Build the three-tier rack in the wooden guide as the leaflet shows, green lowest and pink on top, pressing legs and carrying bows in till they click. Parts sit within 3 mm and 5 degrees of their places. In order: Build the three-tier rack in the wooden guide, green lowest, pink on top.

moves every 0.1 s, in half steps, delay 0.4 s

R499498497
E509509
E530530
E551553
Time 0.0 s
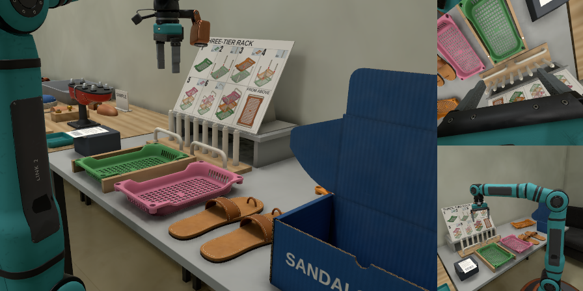C517 R465534548500600500453500588110

E558560
E545547
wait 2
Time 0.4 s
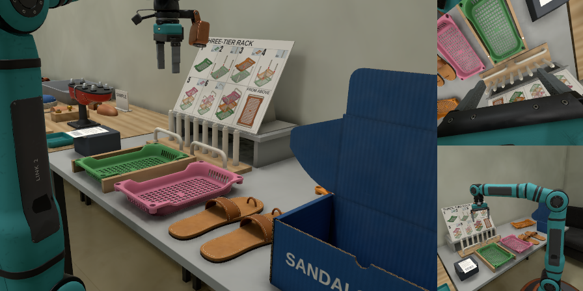C517 R465534549500600500453500588110

hold
hold
hold
hold
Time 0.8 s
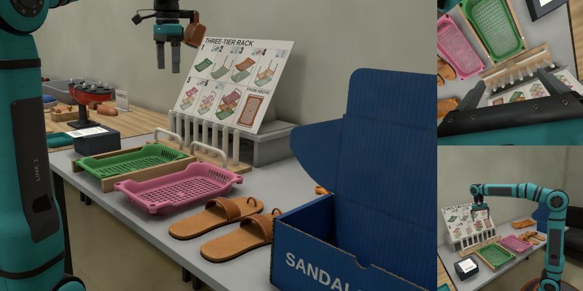C517 R465534549500600500453500588110

hold
B498507500
B495520500
B491536500
B488548500
B487555500
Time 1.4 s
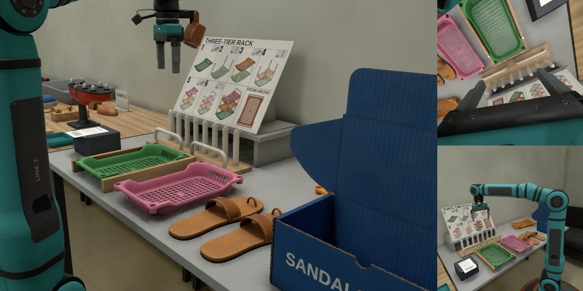C517 R465534549500600500453500588110

B487555500
B488551500
B490541500
B493528500
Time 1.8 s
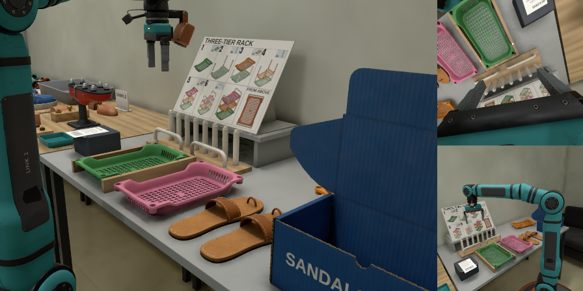C517 R454534560500600500453500588110

B497513500
hold
hold
hold
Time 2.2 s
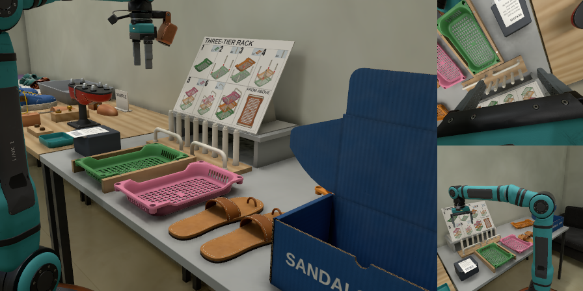C517 R441535576500600500453500588110

hold
hold
hold
R511508497505496496500
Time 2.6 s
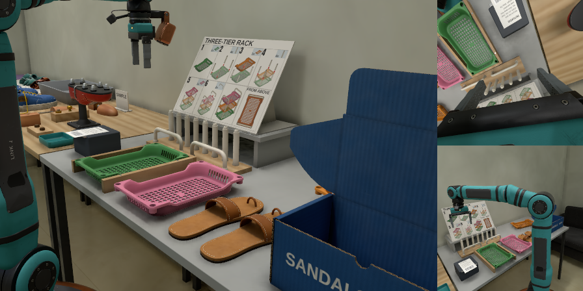C517 R440534577500600500453500588110

R522520496508492489495
R542536493515488481500
R558550491521484475475
R570560490524480470500
R578568491528478465479
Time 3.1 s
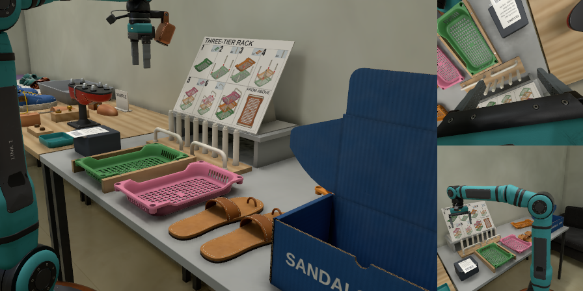C517 R440535577500600500453500588110

R582572491528476464500
R585574491530476464480
R583574490529476464500
R580572490529476464488
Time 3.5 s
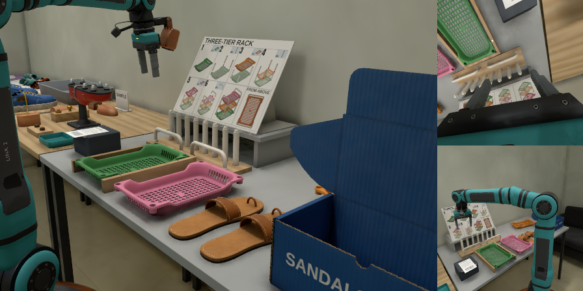C517 R448542576512599510446498584084

R573568492527480466500
R563562494523482470500
R547550496518486476500
R533538497515490483500
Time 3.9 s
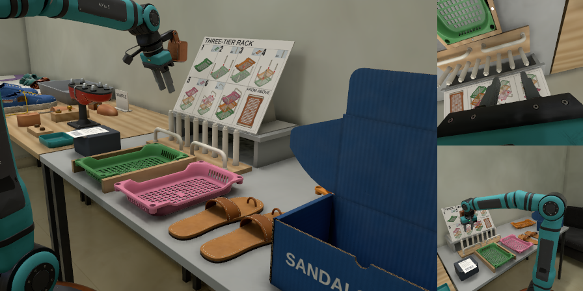C517 R462555576528592528434497575044

R517522498
hold
R502502499
hold
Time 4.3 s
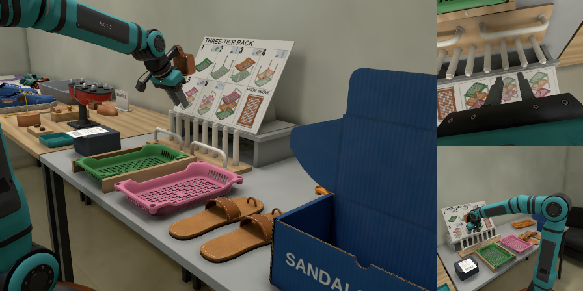C517 R473566575539581543426499567031

hold
hold
hold
hold
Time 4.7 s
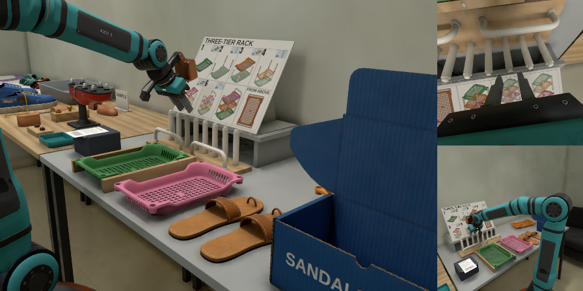C517 R476569575541578547424500566031

hold
R499496498
hold
R497496497
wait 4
R503516503
R507534505
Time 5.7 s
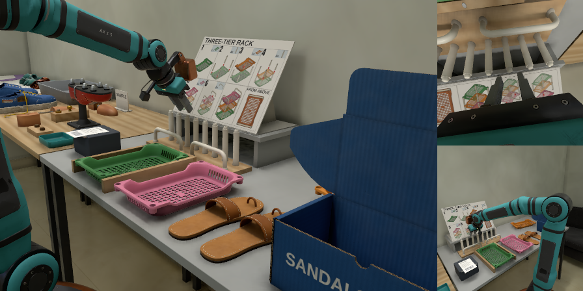C517 R476569575541578547425500566031

R509550508
R509554508
R505550506
R505542506
R503526503
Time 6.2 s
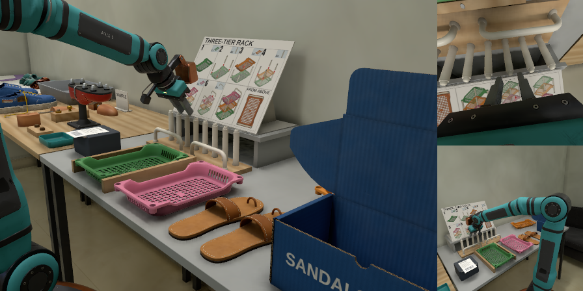C517 R476572575541578547425500566031

hold
R499502498
hold
R499498498500500500469
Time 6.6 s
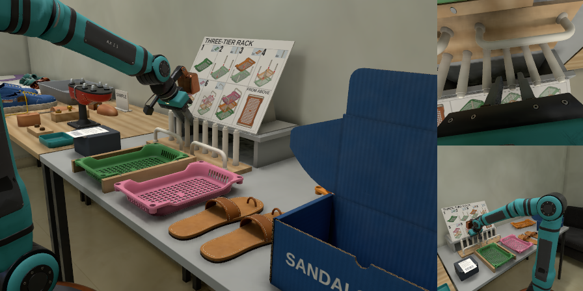C517 R478581577541578547425500566031

hold
hold
hold
hold
hold
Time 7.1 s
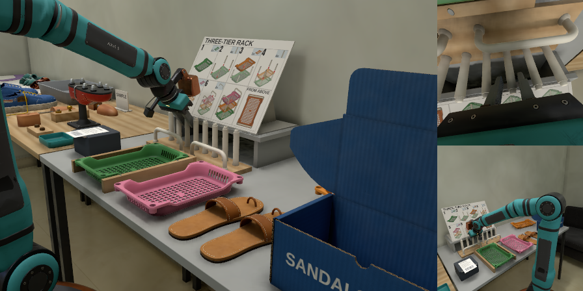C517 R478582577541578547425500566031

R499490498
R499482498
R499470498
R497460497
R488434492500496500500
R477410486502494499500
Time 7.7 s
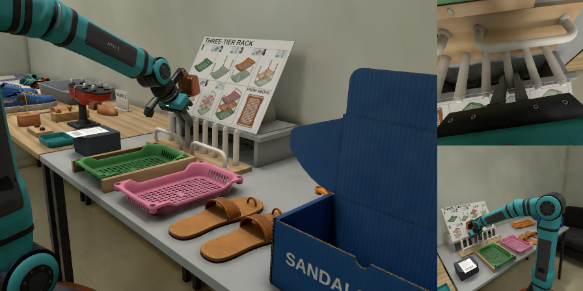C517 R478581577541578547425499566016

R457396474502488499500
R441400464502486499500
R426426454502482499500
R418462447503482500500
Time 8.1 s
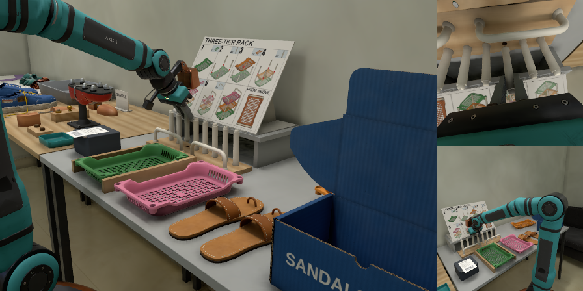C517 R477574577540578548424500565016

R418510446503482500500
R423548449501484502500
R439568462501488502500
R456568471500492500500
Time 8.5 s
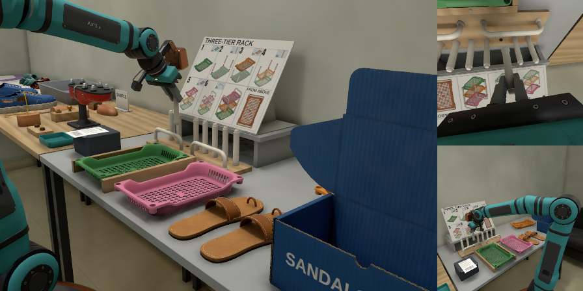C517 R467559571537577551419500559016

R475548482
R488526491
hold
hold
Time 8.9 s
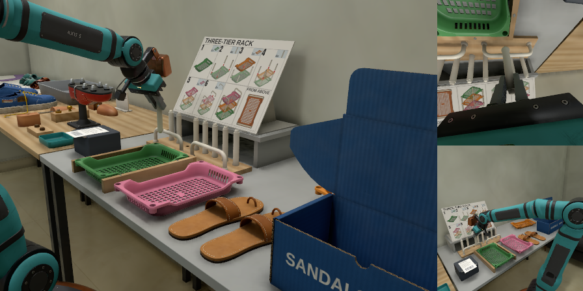C517 R455566563532577555414499551016

hold
hold
hold
R497498499499500503500
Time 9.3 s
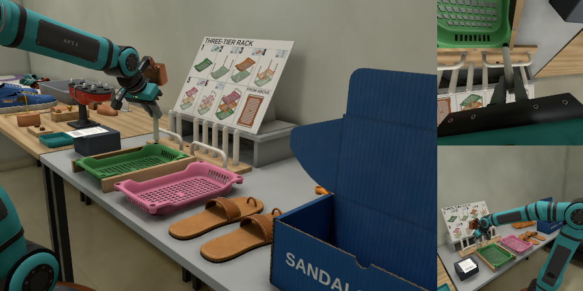C517 R453571562532577555414499550016

R498502501
R498506501498500504500
R498512501
R497514499
R499516498
R498518497
R500520496
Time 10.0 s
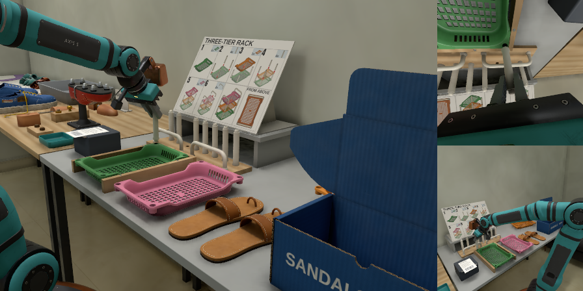C517 R453572562531578555414498550016

R499516494
R499516494
hold
hold
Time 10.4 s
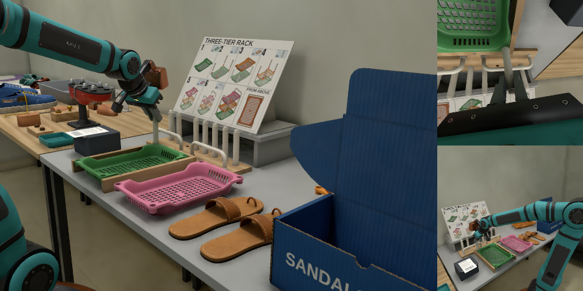C517 R453575562530578554414498550016

R501506502494500501500
R501498506
R501496506494500501500
hold
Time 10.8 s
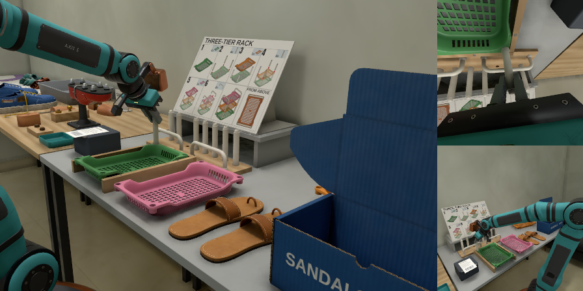C517 R453575562531577556414498550016

hold
R497496499
hold
hold
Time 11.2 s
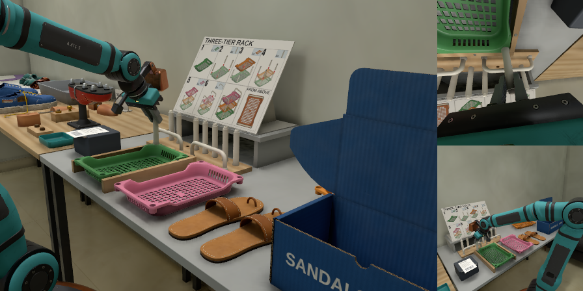C517 R453575562530579553414499550016

R499498498498500501500
R499498498498500501522
hold
hold
hold
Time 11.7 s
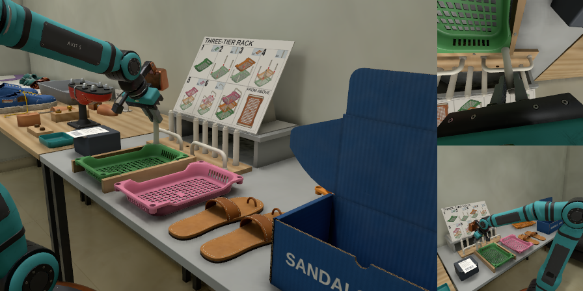C517 R453575563530579554414499550016

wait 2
R496484498
R494468494
R494442485502502499500
R499424478502506499500
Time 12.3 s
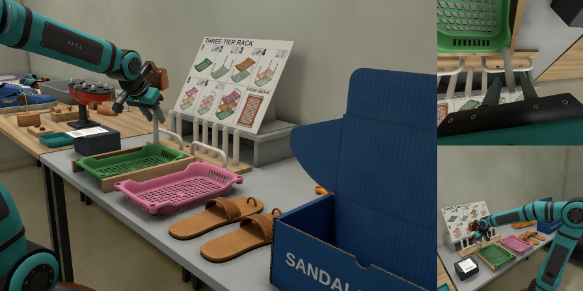C517 R454575562530579553414499550038

R527426470500512500500
R561440466499518498497
R597468463499524498500
R621492462501526497496
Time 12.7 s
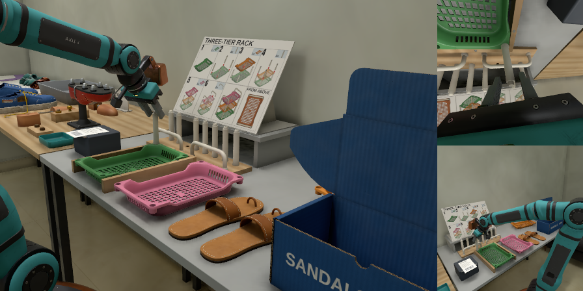C517 R453570561530579553414499551038

R634510464500528497500
R639520465500526497500
R637530468499526498500
R631532470500522497500
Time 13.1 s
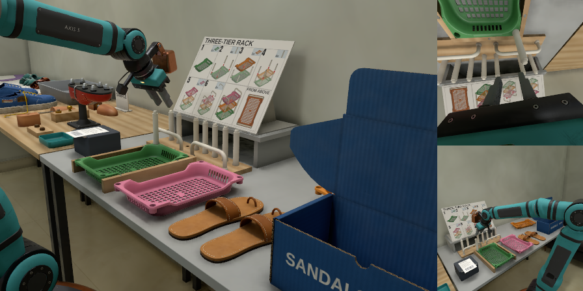C517 R463561556536579550419499559033

R607532476500518497500
R579526482500512497497
R545518487499508499497
hold
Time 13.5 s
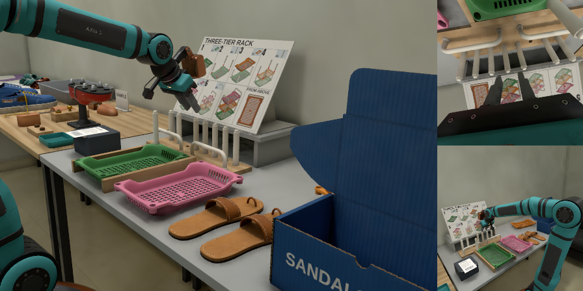C517 R486564551543579544429499570033

R505502497
hold
hold
hold
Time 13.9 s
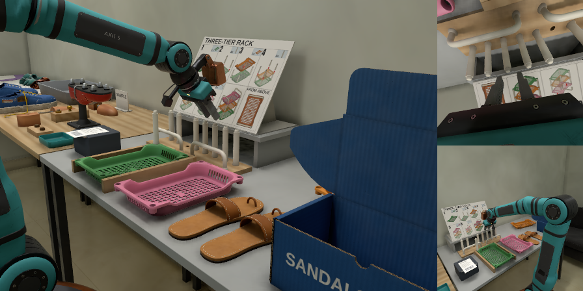C517 R498569548546579541434500575030

hold
R503516503
R506534505
R509552508
R509554508
R508550507
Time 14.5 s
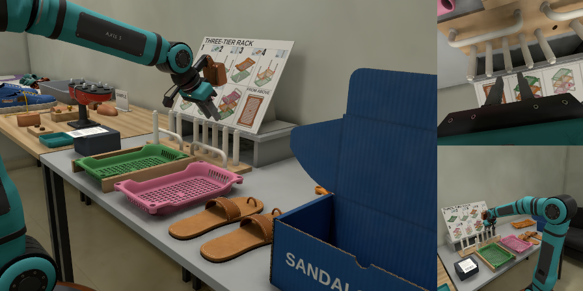C517 R499569548547579541434500575030

R506542505
R503528503
hold
hold
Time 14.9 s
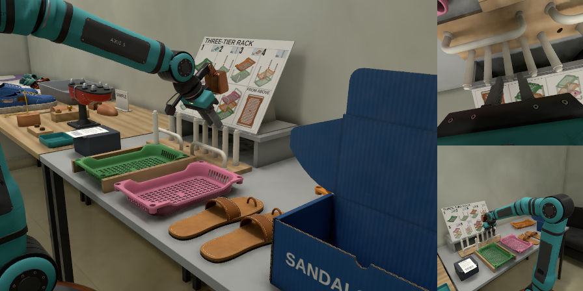C517 R500576549547579541434500575030

hold
R498498499501500498470
hold
hold
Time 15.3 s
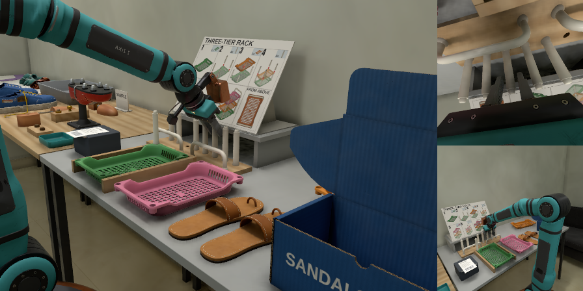C517 R501582550547579541434500575030

hold
hold
hold
R500490500
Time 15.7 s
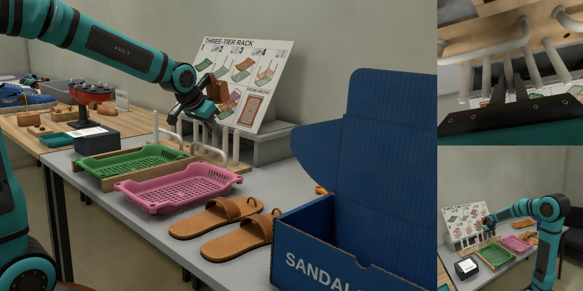C517 R501582550547578541434500575016

R500482500
R498472499
R497460497
R489436491
R478410483500498500500
R461396471
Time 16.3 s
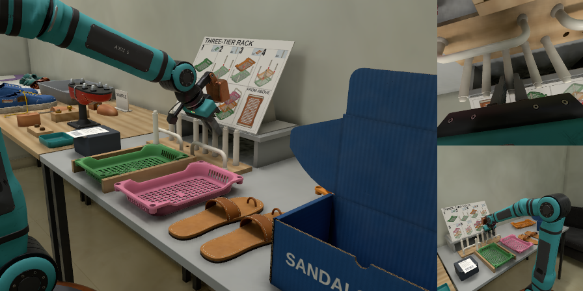C517 R501581550547578541434500575016

R445398460500498497500
R432426450500498497500
R425462443
R425510443
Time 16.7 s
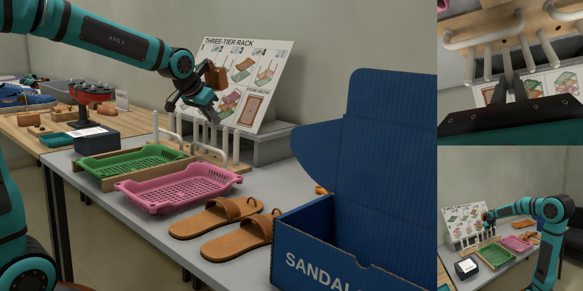C517 R499570548547578541434500575016

R429548447
R443568459
R457568470
R476548481
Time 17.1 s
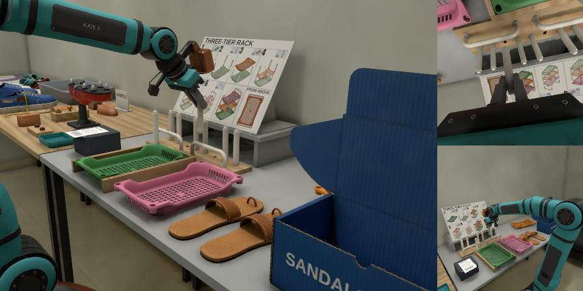C517 R489559540548577542433501574016

hold
R496506496
hold
hold
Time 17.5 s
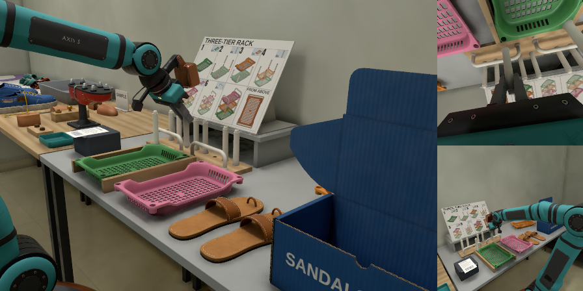C517 R480570534548577542433501574016

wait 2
R497500500500498497500
R497502500
R497508500
R499512499
R499516499
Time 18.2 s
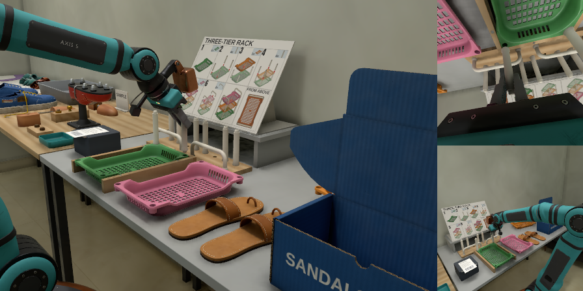C517 R479572533547578542433501574016

R499516499
R496518499
R494520500
R493518502
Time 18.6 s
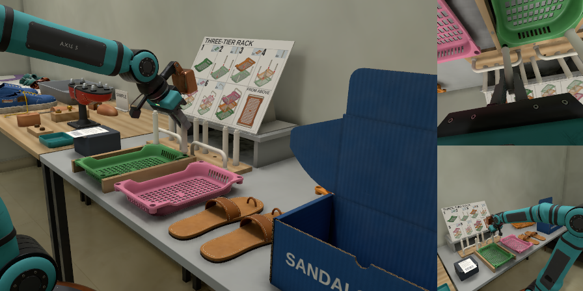C517 R479573533548577542432502574016

R492518500
hold
R496516502
R501508501499500504500
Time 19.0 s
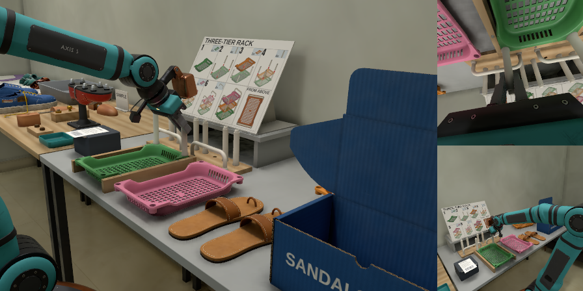C517 R479576533548577542432502574016

R504500501499500507500
R506500500
R504498501
hold
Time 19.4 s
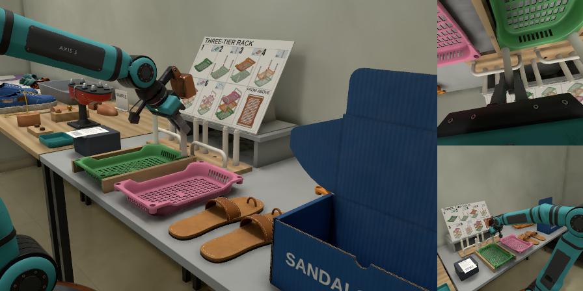C517 R478576533549576542432502574016

R500498500
hold
hold
R499498499500500500522
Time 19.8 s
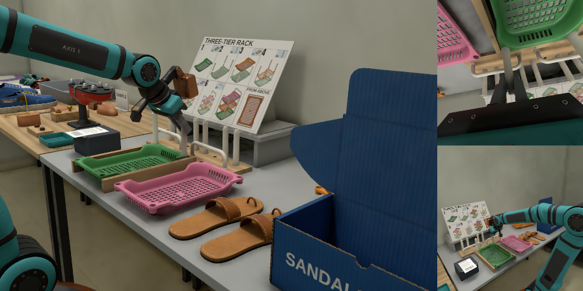C517 R479576533546578542432500574016

hold
hold
hold
hold
hold
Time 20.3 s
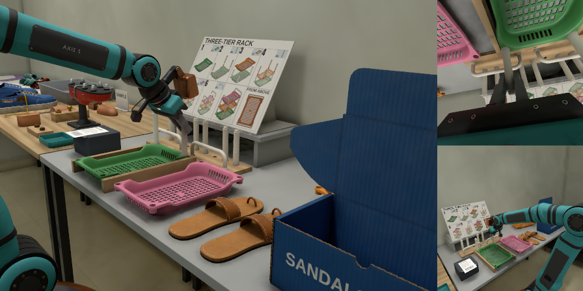C517 R479576534546578542432500574028

R497486497
R497472497
R507466510
R524466527499498501497
R542476558497496503500
R550480582497494503497
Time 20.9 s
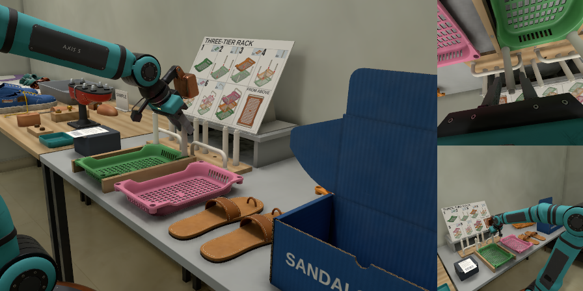C517 R479575533546578542432500574038

R550488596497492503500
R542492595
R531496580499494501500
R519498558
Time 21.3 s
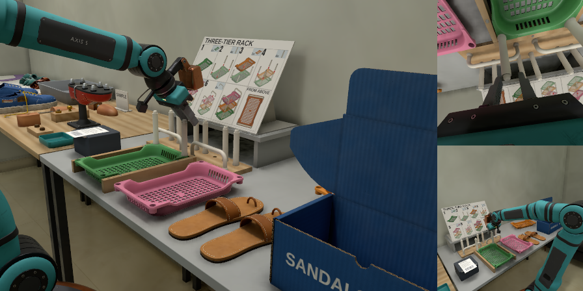C517 R483570539545579542431500573032

R508498534
hold
R501498504
hold
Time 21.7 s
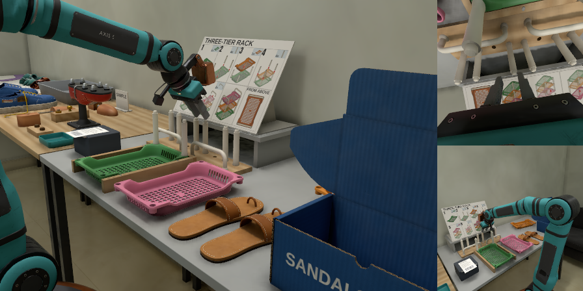C517 R490569554542580542429500570032

hold
hold
hold
R501516501
R504534504
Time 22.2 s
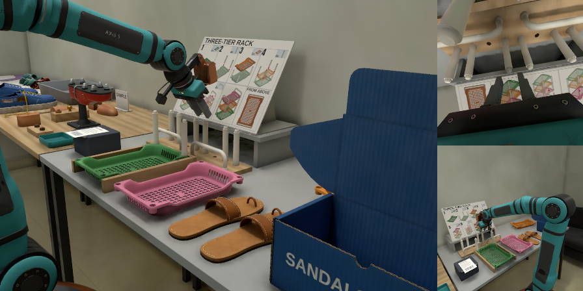C517 R491569557542580543428500570032

R507552507
R508556509501498499500
R507552507
R506542506
R503526503
